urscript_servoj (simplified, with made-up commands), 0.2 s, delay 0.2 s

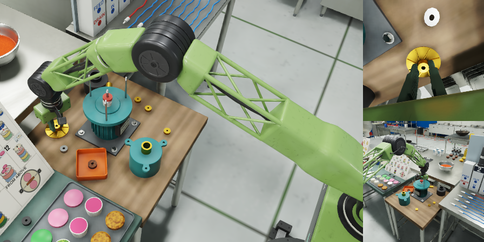R joints -6 67 67 0 46 20, 1070 101 16, 0 0 -100, 25 97 0, 23. Torso joints 681. Base. Camera 417 723 1190, 19 -59 -78, -88 -45 12
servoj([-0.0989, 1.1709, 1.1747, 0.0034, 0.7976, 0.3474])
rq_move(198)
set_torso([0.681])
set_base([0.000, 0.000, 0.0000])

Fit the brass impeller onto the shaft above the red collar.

servoj([-0.0967, 1.0817, 1.1954, 0.0031, 0.8655, 0.2961])
rq_move(255)
set_base([0.000, 0.000, 0.0001])
